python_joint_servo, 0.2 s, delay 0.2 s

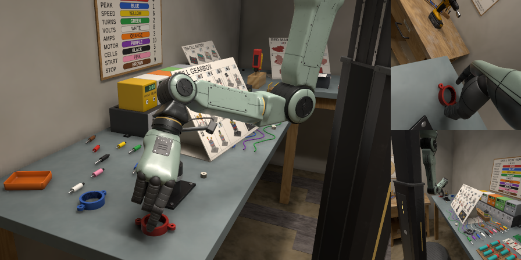R joints -20 3 104 27 -78 -65, 506 256 44, 24 -3 -97, 14 99 0, 47, tips 19 11 149, 19 101 150, 8 53 89, -13 48 79. Torso joints 719. Base. Camera 490 870 443, -10 -94 -34, -99 10 1
arm.servo_j([-0.357, 0.057, 1.808, 0.466, -1.359, -1.135])
arm.gripper.move(0.047)
arm.move_thumb(0.019, 0.011, 0.149)
arm.move_index(0.019, 0.101, 0.150)
arm.move_middle(0.008, 0.053, 0.089)
arm.move_ring(-0.013, 0.048, 0.079)
torso.move(0.719)
base.move(0.000, 0.000, 0.000)

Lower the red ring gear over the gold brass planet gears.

arm.servo_j([-0.357, 0.047, 1.753, 0.473, -1.301, -1.164])
arm.gripper.move(0.048)
arm.move_index(0.020, 0.102, 0.150)
